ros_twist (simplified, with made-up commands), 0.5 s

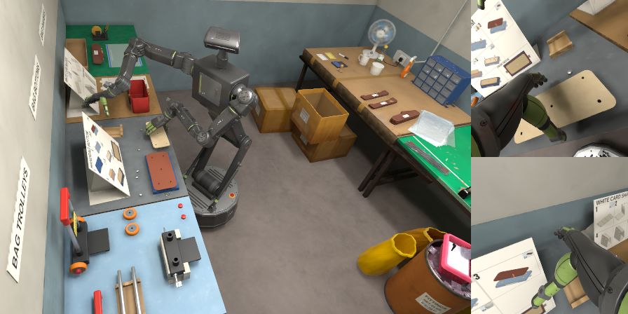R 581 -384 242, 55 18 -82, 30 -95 -1, 96, tips 15 -31 112, 21 125 112, 4 125 113, -12 125 109, -29 121 88. L 291 -238 45, 2 -11 -99, -92 39 -6, 96, tips 15 20 118, 21 -114 119, 4 -115 121, -13 -115 117, -28 -113 96. Base. Camera 1219 944 1332, -61 -38 -70, -64 76 15

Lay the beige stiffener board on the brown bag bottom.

right_twist: {linear: {x: -0.001, y: -0.001, z: 0.000}, angular: {x: 0.00, y: 0.00, z: 0.00}}
right_gripper: {position: 0.096}
right_thumb: {thumb_x: 0.000, thumb_y: 0.000, thumb_z: 0.000}
right_index: {index_x: 0.000, index_y: 0.000, index_z: 0.000}
right_middle: {middle_x: 0.000, middle_y: 0.000, middle_z: 0.000}
right_ring: {ring_x: 0.000, ring_y: 0.000, ring_z: 0.000}
right_little: {little_x: 0.000, little_y: 0.000, little_z: 0.000}
left_twist: {linear: {x: -0.004, y: 0.000, z: -0.044}, angular: {x: 0.00, y: 0.00, z: 0.00}}
left_gripper: {position: 0.096}
left_thumb: {thumb_x: 0.000, thumb_y: 0.000, thumb_z: 0.000}
left_index: {index_x: 0.000, index_y: 0.000, index_z: 0.000}
left_middle: {middle_x: 0.000, middle_y: 0.000, middle_z: 0.000}
left_ring: {ring_x: 0.000, ring_y: 0.000, ring_z: 0.000}
left_little: {little_x: 0.000, little_y: 0.000, little_z: 0.000}
cmd_vel: {linear: {x: 0.000, y: 0.000}, angular: {z: 0.000}}
